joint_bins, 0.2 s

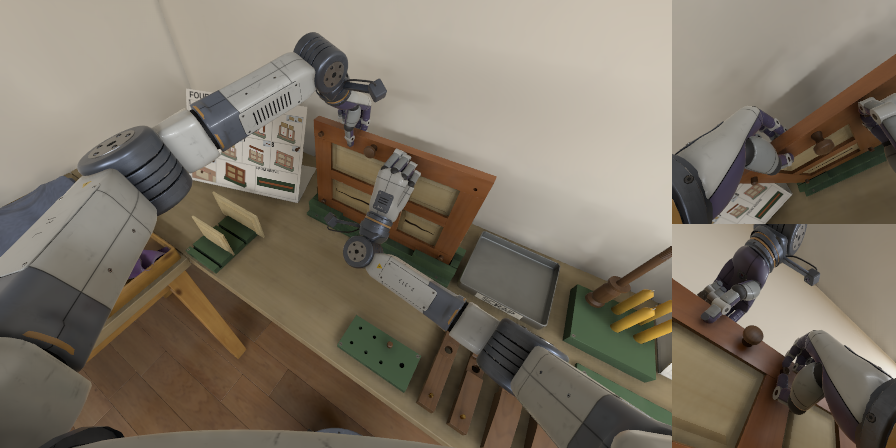R joints 35 11 -61 76 -95 -85 98, 650 -108 299, 87 -49 5, -4 3 100, 3, tips 17 33 105, 19 58 108, 6 44 74, -10 40 65, -22 39 59. L joints 82 13 -72 63 64 -65 19, 715 3 309, 0 0 -100, -87 49 0, 18, tips 12 -34 125, 22 -67 128, 2 -67 129, -10 -40 66, -22 -39 59. Torso joints 830. Base. Head 4 50. Camera 126 6 697, 64 5 -77, 7 -100 0

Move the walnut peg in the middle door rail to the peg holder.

128 128 128 128 128 128 128 0 128 137 124 129 123 123 128 128 125 128 129 126 129 129 126 128 128 128 128 128 128 128 10 128 128 128 128 128 128 128 128 128 128 128 128 128 128 128 128 128 128 128 128 128
